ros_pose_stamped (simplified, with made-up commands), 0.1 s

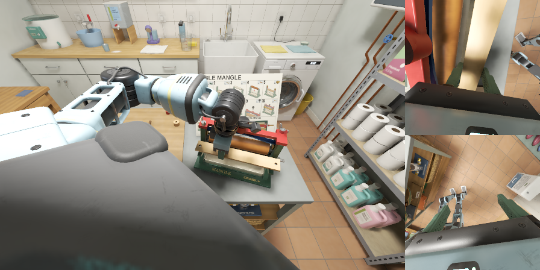R 307 -344 328, -1 0 -100, 0 -100 0, 110. L 419 243 146, 12 6 -99, -88 -45 -14, 43. Base. Head 45 46. Camera 125 57 576, 50 49 -72, 70 -71 0
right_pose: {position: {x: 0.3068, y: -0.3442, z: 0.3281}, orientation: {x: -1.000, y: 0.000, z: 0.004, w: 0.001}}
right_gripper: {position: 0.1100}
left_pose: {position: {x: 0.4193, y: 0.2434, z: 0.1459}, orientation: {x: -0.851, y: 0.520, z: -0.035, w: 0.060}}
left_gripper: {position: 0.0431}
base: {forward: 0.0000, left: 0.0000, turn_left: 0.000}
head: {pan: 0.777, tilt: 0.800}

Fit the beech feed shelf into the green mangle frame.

right_pose: {position: {x: 0.3068, y: -0.3444, z: 0.3280}, orientation: {x: -1.000, y: 0.000, z: 0.004, w: 0.001}}
left_pose: {position: {x: 0.4256, y: 0.2469, z: 0.1319}, orientation: {x: -0.851, y: 0.520, z: -0.037, w: 0.060}}
left_gripper: {position: 0.0344}
head: {pan: 0.775, tilt: 0.800}
